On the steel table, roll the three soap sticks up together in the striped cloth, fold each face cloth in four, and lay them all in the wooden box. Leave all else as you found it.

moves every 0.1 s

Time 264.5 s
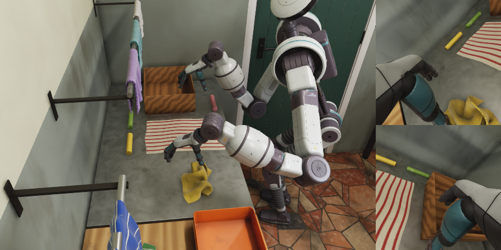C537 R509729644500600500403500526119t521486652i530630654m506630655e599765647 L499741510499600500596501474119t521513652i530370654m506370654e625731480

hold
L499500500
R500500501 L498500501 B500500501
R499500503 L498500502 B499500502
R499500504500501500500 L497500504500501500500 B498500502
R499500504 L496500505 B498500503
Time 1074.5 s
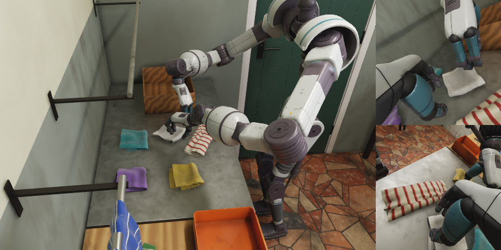C537 R498745603496599516527517405043t521527653i530590654m506590654e554708703 L491746565486597518582522447042t521473653i530411655m506411654e581666449

R500498503497519500500 L500499496501501499500
R501499502497518500500 L501500497500502499500
R500499501497517500500 L501500497500502499500
R500500501497517500500
R500501501497517500500 L501500499501501499500
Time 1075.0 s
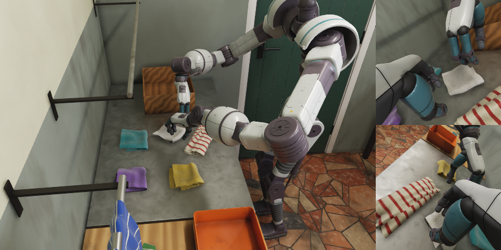C537 R498744603501599512494512401043t521527653i530590654m506590654e561712708 L492746564488597519581521445042t521473653i530411655m506411654e581663448

R502501501497517500500 L501500499501501499500
R502500501497517501500 L501500498501502499500
R502500501497517501500
R501500501497517500500 L500499499501502500500
R501500501497517500500
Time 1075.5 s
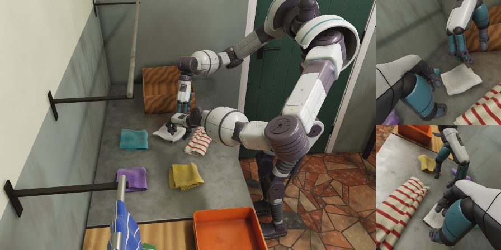C537 R499744604504600506464507407043t521527653i530590654m506590654e569716711 L492746563489597521579521443042t521473653i530411655m506411654e581661448

R502501501497518500500 L500500499500502499500
R502500501497518501500 L501501499
R502500501497517501500 L500499499501502500500
R502500501498516501500
R502500501498517501500 L501500499500501500500
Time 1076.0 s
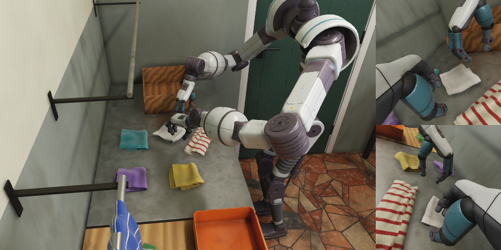C537 R500744604504600499436502423043t521527653i530590654m506590654e578721711 L492746563491597522578521441042t521473653i530411655m506411654e581659447

R502501500498517500500 L501500500500502500500
R502501500498516500500
R502500500498516501500 L500500501
R503501500498517501500 L501501501500501499500
R503501499498518501500
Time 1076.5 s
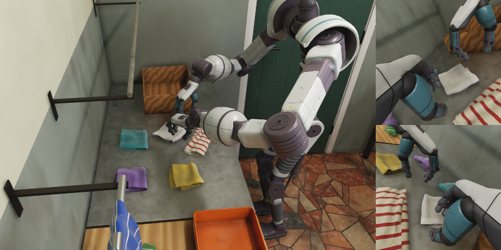C537 R501744604503600494415499447043t521527653i530590654m506590654e586728708 L493746563492597522577521439042t521473653i530411655m506411654e580658447

R502502499498519501500 L501500501500501500500
R502503498499520502500 L501501501500502500500
R503503497499520502500 L501501502
R503503497499519501500 L500500502500501500500
R503503497499519501500 L501502502500501500500
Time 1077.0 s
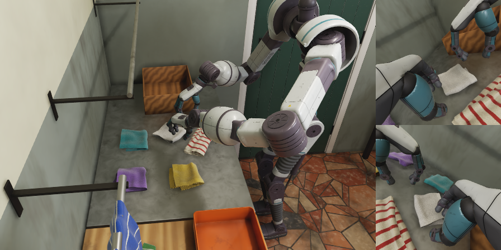C537 R502746603498599490402496480043t521527653i530590654m506590654e595736698 L493746564492597522575521438042t521473653i530411655m506411654e579657448

R503503497499518502500 L500501502
R503504496499517502500 L500501502500501500500
R503504496500516501500 L501501502
R502503496500515501500 L500501502500501500500
R502503497500513500500 L500501502
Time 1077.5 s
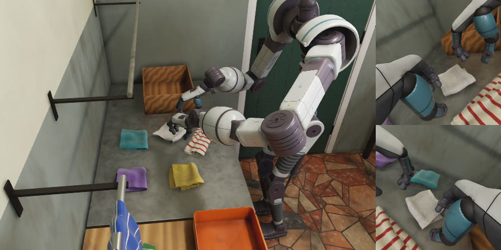C537 R503747601492599489401494510043t521527653i530590654m506590654e602743685 L494747565492597523574521436042t521473653i530411655m506411654e578657448

R502503497500511500500
R501502498500509501500 L500500501
R501502498500506501500e502502493 L501501501
R501501499500503500500
L500500501
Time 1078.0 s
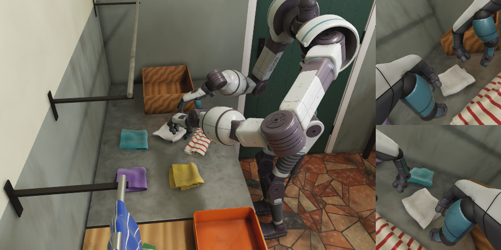C537 R504748600491599489403493522043t521527653i530590654m506590654e604745679 L494747565492597523574521436042t521473653i530411655m506411654e578657449

hold
hold
L500500499
R500500498 L500500498 B500500499
R500500496 L501500495e501495498 B500500496
R499500493500499500500 L501500493500499500500e503496496 B499500493
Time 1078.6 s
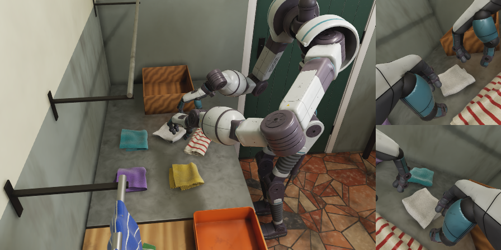C537 R504748600491599489403493522043t521527653i530590654m506590654e604745678 L494747565493597523574521436042t521473653i530411655m506411654e577656449

R499500491500498500500 L502500490500498500500e507498495 B499500491
R500500488500497500500 L504501487500497500500 B499499488
R499499486500497501500 L503498485500497500500 B499499486
R499501484500497500500 L504500483500497500500 B499499483
R499501483500496500500 L503500481500496500500 B499500482
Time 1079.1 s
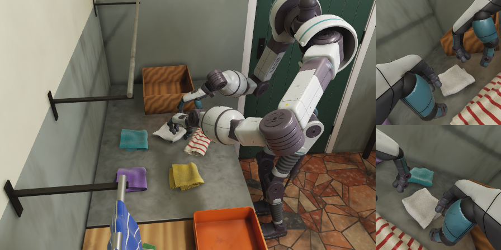C537 R504748600491599490403493522043t521527653i530590654m506590654e606745677 L494747565492597523574521436042t521473653i530411655m506411654e576656448

R499500480500495500500 L504501479500496500500 B499500480
R499500478500496500500 L505501477500496500500 B498499478
R499499478500496500500e490499490 L505500476500496500500 B498499477
R499499478500495500500 L505499476500495500500 B498499477
R499500478500495500500 L506500476500495500500 B499499477
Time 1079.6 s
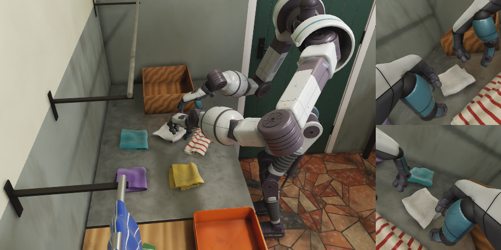C537 R504748600491599490403493522043t521527653i530590654m506590654e608745674 L494747565492597523574521436042t521473653i530411655m506411654e575655447

R499500477500495500500 L506501475500495500500 B499499476
R499500477500495500500 L504500475500495500500 B498499476
R499500477500496500500 L505500476500496500500 B498499477
R500500479499496500500 L505499477500496500500 B498499478
R499500480499496500500 L505500479499496500500 B499500479
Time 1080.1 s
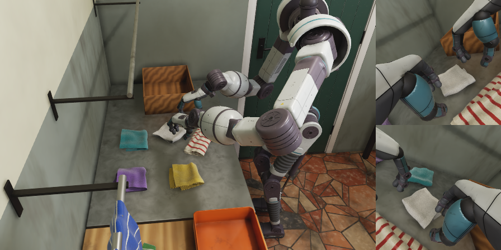C537 R504748600491599490403493522043t521527653i530590654m506590654e611745671 L494747565492597523574521436042t521473653i530411655m506411654e573654447

R498500482500496500500e492499495 L504501481499496500500 B499500480
R498500483500496501500 L503501481500496500500 B499499482
R499500485500497500500 L503501483500497499500 B499499485
R500500488500497500500 L503499487500498500500 B499499487
R500499490 L502499490500498500500 B499500489
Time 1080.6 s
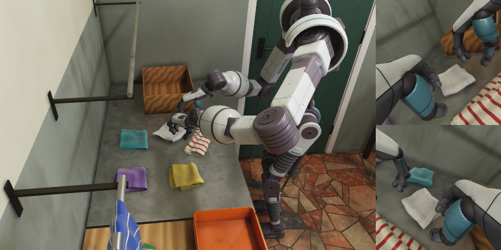C537 R504748600491599490403493522043t521527653i530590654m506590654e613744669 L494747565492597523574521436042t521473653i530411655m506411654e571652447

R500501492500498500500 L502501492 B499500492
R500500494 L501500494500499500500 B500500495
hold
hold
hold
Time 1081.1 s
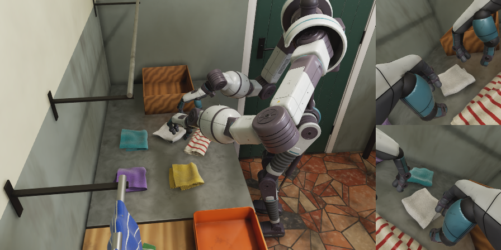C537 R504748600491599490403493522043t521527653i530590654m506590654e614744669 L494747565493597523574521436042t521473653i530411655m506411654e571651447

R500500500
hold
hold
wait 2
Le503505499
Le505508499
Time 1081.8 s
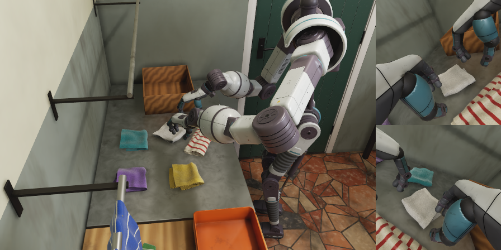C537 R504748600491599490403493522043t521527653i530590654m506590654e613744669 L494747565492597523574521436042t521473653i530411655m506411654e571652447

Le507510499
Le507510499
Le506510499
Le506510499
Le507510499
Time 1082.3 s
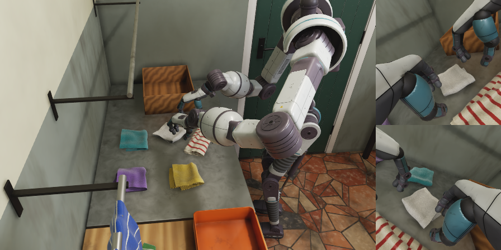C537 R504748600491599490403493522043t521527653i530590654m506590654e614744669 L494747565493597523574521436042t521473653i530411655m506411654e574657446

Le507510499
Le506511500
Le507511500
Le507511500
Le507512500
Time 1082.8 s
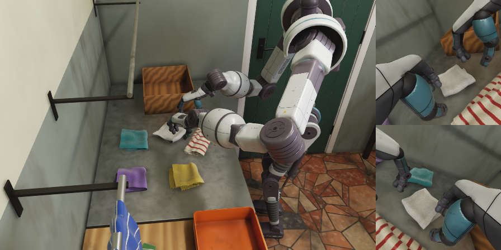C537 R504748600490599490403493522043t521527653i530590654m506590654e613744669 L493747565492597523574521436042t521473653i530411655m506411654e578663446

L501502500e508513500
Le508512501
Le508513501
L501501500e508514501
Le508515502
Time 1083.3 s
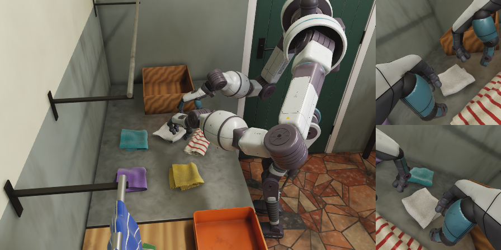C537 R504748600491599490403493522043t521527653i530590654m506590654e614745669 L494748565493597523574521436042t521473653i530411655m506411654e582670446

Le509514502
Le507513503
hold
hold
hold
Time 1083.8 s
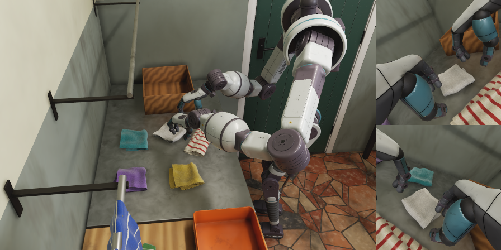C537 R504748600491599490403493522043t521527653i530590654m506590654e613744669 L494747565492597523574521436042t521473653i530411655m506411654e585674447

hold
Ri500501500 L500501500
R499502499500501501500e498498503 L498502503500501499500t500498500i500501500
R497505498500503502500t500505500i500498500m500499500e496497506 L495505506500502499500t500494499i500504499m500502499
R494508497500504502500t500501500i500499500e495497506 L491507508500503499500t500499500i500501500m500501500
R493510496500504503500t500501500e495498504 L490510510500504499500
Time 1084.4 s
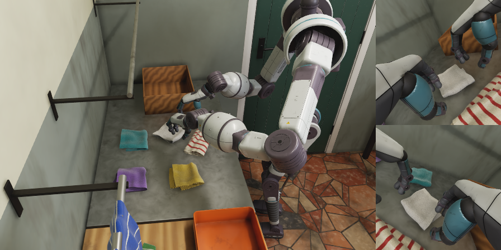C537 R503750599488599490404491525039t521529653i530589654m506589654e612744670 L492749567494597523573520434037t521470653i530413654m506412654e582676449

R492511495500505503500t500498500i500499500e499500499 L488509512501504499500
R492512495500506504500e502502493 L488511513501505499500
R492512494500506504500 L487511513500505499500
R493513494500506504500 L488512513500505499500
R493511495500506504500 L488509512501504499500
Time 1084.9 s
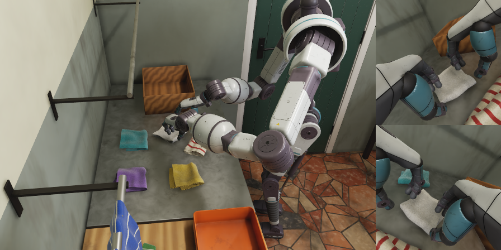C537 R498756597481598492408485535040t521528653i530588654m506589654e612744667 L485755574498597524567519428040t521472653i530412655m506412654e575683456

R494510496500505503500 L490509510501503499500
R495508497500504503500 L491507508500503499500
R496505498500503502500 L494506506
R498503499 L497502504500501500500
L500501502
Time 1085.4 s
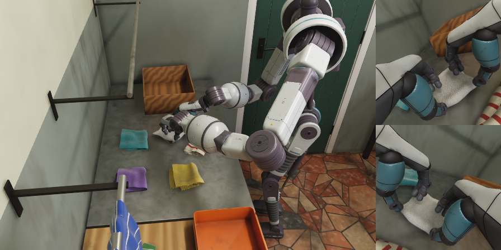C537 R495760595477597494411482541040t521528653i530588654m506589654e613745663 L482758578501597524564518425040t521472653i530412655m506412654e570686461

hold
hold
R500503500 L501503500
R499506499499500501500 L502507501
R499509499 L503511502501500499500
